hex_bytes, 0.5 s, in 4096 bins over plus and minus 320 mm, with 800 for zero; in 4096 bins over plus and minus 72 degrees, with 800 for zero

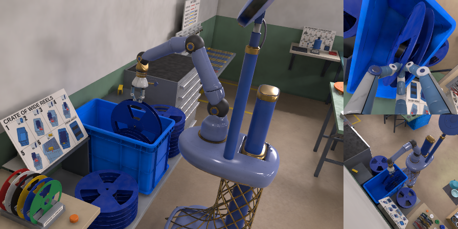R -119 793 1609, -6 99 -13, -40 -15 -90, 0, tips 0 -8 144, 5 3 145, -4 3 146. Base. Camera 1293, 5 47 88, 100 -10 0

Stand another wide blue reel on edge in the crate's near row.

81B7C9ACF800800800A10800800800800800800800800800800800800
